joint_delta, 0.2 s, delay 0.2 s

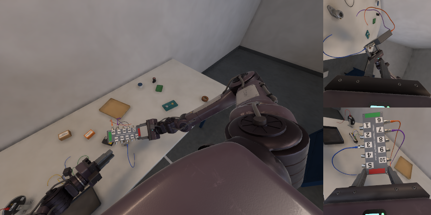R joints 57 64 -116 105 19 0 29, 461 -143 197, 58 65 -50, 81 -39 43, 60. L joints 46 63 -99 112 11 20 -33, 396 31 286, 30 -93 -21, 24 -14 96, 18. Torso joints 940. Camera 116 -46 845, 50 -38 -78, -60 -80 0

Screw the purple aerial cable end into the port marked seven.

R331441543521698376655490 L460498548506479492774500
